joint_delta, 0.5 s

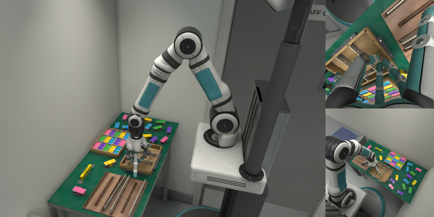R joints -5 24 132 -1 23 10, 441 33 65, 1 -1 -100, 100 -5 1, 8, tips 0 -12 146, 112 -37 130, 7 10 147, -8 10 147, -110 -36 132. Torso joints 684. Base. Camera 144 918 917, 17 -84 -51, -97 -22 4

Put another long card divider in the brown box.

R306493515504494690499t500500500i501500499m499499500r501499500l496499496 B500500500
